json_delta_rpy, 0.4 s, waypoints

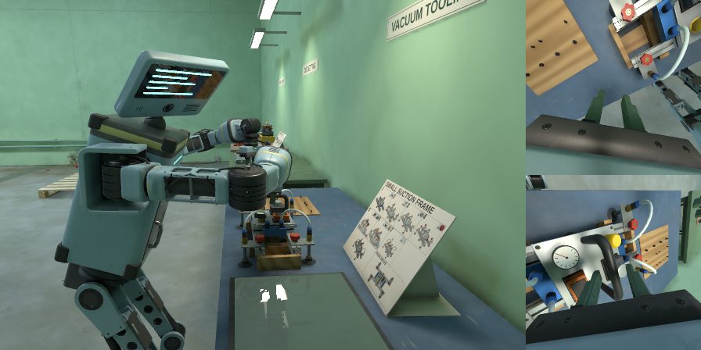R 475 79 192, 0 61 -79, 1 79 61, 44. L 415 363 230, 1 0 -100, -67 -74 0, 30. Base. Camera 336 -1146 529, 8 98 -20, 100 -9 -1

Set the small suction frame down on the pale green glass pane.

{"right": {"position": {"x": -1.7, "y": 17.5, "z": -21.3}, "rotation": {"roll": 0.0, "pitch": 0.0, "yaw": 0.7}}, "left": {"position": {"x": 0.1, "y": 0.0, "z": 0.3}}, "base": {"forward": 0.1, "left": 0.1, "turn_left": 0.0}}
